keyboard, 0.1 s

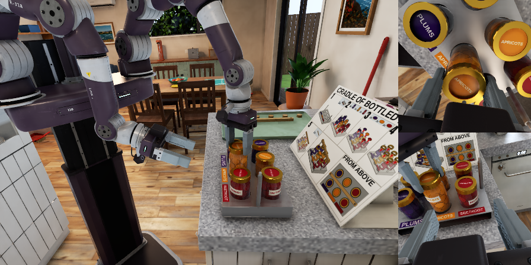R -50 303 512, 92 38 -10, -11 0 -99, 80. L 100 331 579, 1 100 0, 65 -1 -76, 56. Base. Camera 480, -3 43 90, 100 6 0

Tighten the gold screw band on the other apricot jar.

R> d6 w3 q1 L> r15 q11 x11
